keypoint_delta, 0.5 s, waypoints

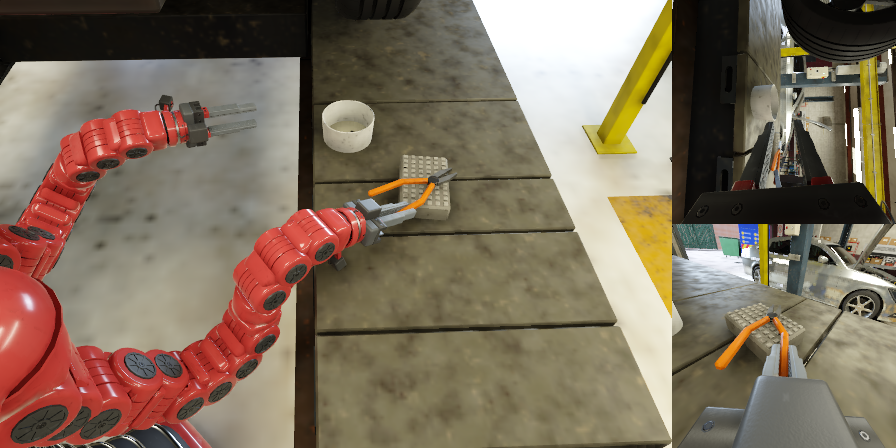R 139 713 625, 76 35 55, 59 0 -81, 11. L -175 639 820, 90 13 42, 10 -99 9, 28. Camera 1810, 0 77 64, 100 -1 0

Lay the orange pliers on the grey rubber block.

R499501500490498515512498484 L500500500
